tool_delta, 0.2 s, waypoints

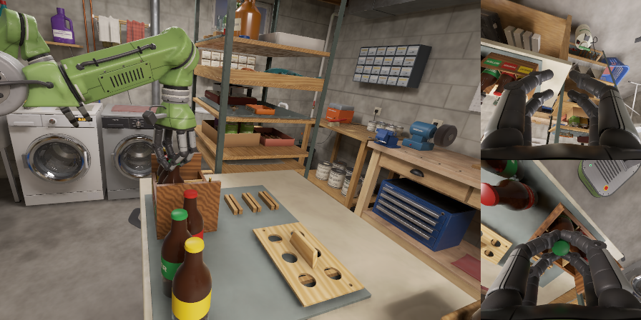R -139 232 564, -1 100 0, -91 -1 40, 0, tips 19 -6 145, 18 5 146, -18 5 146, -18 -6 146. L -464 192 740, 41 90 16, -55 10 83, 23, tips 19 20 146, 18 -20 147, -18 -20 146, -18 20 146. Base. Camera 431, 4 34 94, 99 -11 0

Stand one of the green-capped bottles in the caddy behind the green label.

R500500507501500498501t500514493i500479488m500479488r500521488 L500500500499501500501t500500500i500500500m500500500r500500500 B500500500
